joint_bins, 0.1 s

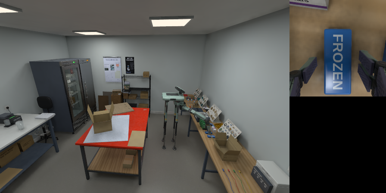R joints 77 107 -132 40 -33 70 -58, 609 -619 832, 26 2 -97, 10 -100 1, 76. Torso joints 618. Base. Camera -387 -2792 2255, -8 94 -33, 100 8 0

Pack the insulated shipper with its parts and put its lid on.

128 128 128 128 128 128 128 81 128 128 128 128
